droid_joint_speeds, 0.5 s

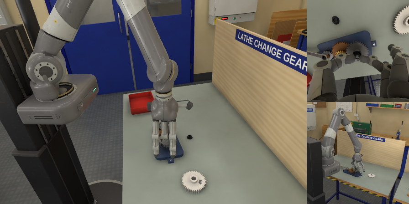R joints -28 34 -32 128 30 33 47, 471 -7 80, 0 0 -100, -1 -100 0, 10, tips 0 -19 158, 30 94 176, 0 14 160, -30 94 176. Torso joints 859. Base. Camera 544 -642 619, -15 85 -51, 99 12 -9

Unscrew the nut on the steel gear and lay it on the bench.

[0.49, -0.11, 0.55, 0.00, -0.58, -0.17, -1.52, 1.00, 0.000, 0.000, 0.000, 0.000, 0.000, 0.000, 0.000, 0.000, 0.000, 0.000, 0.000, 0.000, 0.000, 0.000, 0.000, 0.000]
